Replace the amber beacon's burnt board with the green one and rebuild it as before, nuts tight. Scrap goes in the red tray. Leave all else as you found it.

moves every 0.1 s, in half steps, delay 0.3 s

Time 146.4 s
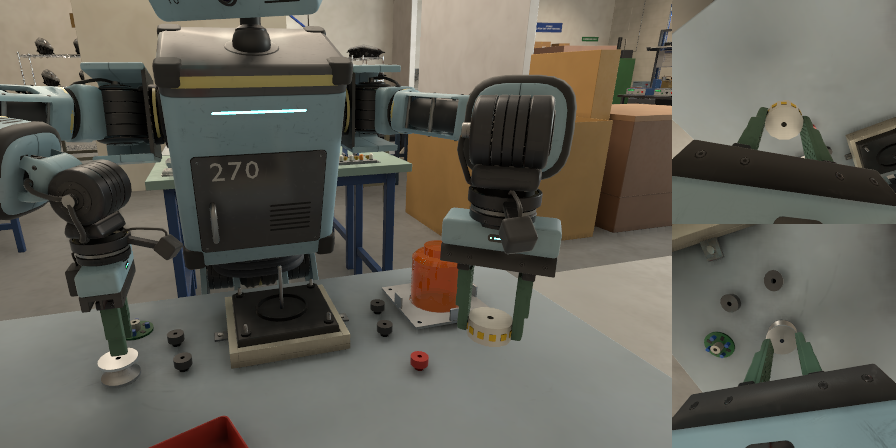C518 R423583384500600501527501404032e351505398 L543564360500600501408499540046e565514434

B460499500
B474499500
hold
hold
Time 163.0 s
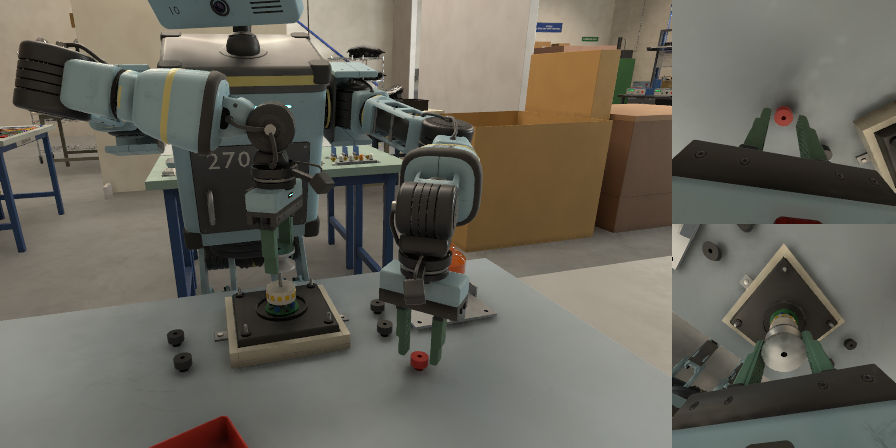C518 R476568413500600500473500404049e401497415 L530593386500600501414500552037e550528460

L500498500500500500464
hold
hold
hold
hold
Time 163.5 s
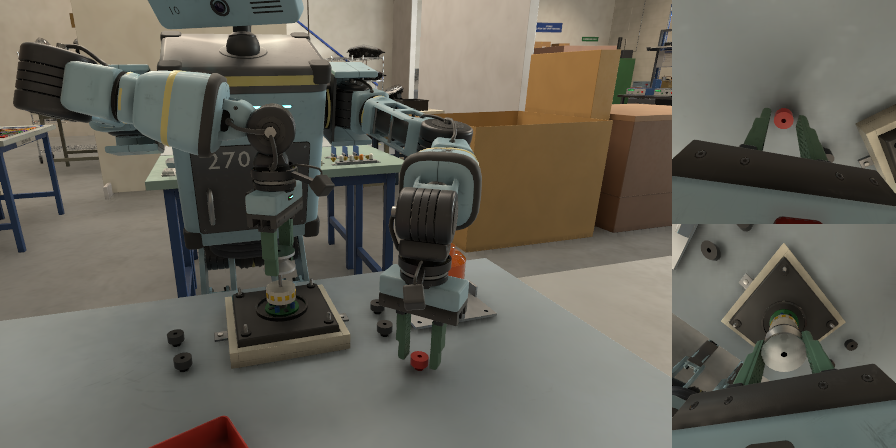C518 R476569413500600500473500404049e401498415 L530594386500600501414500552036e549529460

hold
R500510500
R500522500
R500530500
R502532501
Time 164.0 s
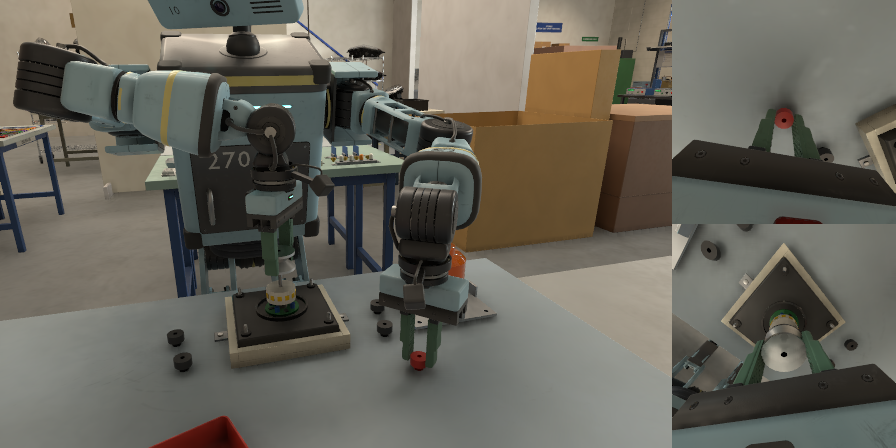C518 R476569413500600500473500404049e401498415 L530594386500600501414500552024e549529460

R500528500
R500518500e502502501
R500508500
hold
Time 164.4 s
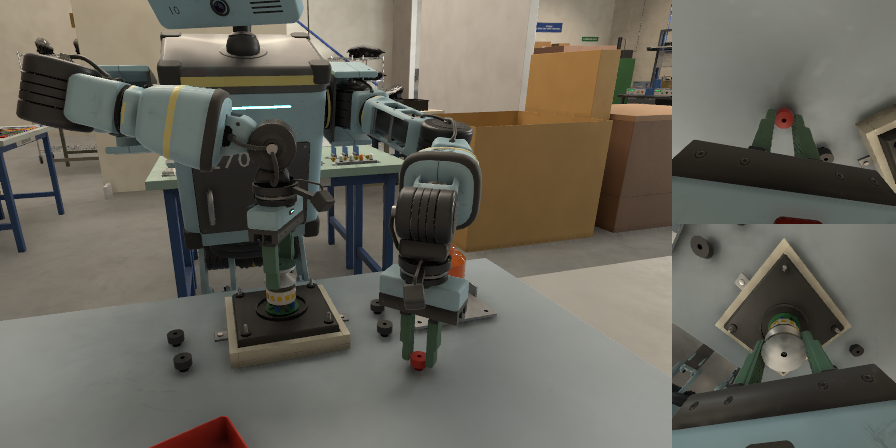C518 R476575413499600500473500404049e401501414 L530594386500600501414500552024e549529460

L500502500
hold
R500500500500500500521
hold
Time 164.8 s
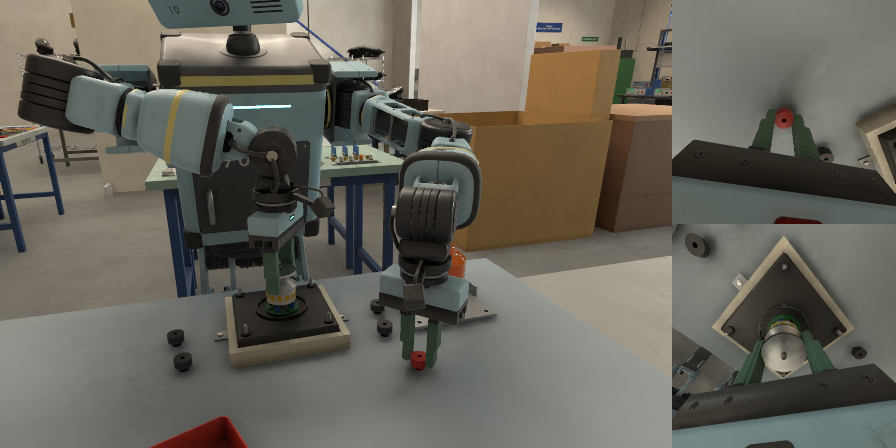C518 R476577413500600500473499404049e402501414 L530594386500600501414500552024e549529460

hold
hold
R500498500 L500498500498496499500
R500482500 L500482500498482499500
R500464500 L497462503500464500500
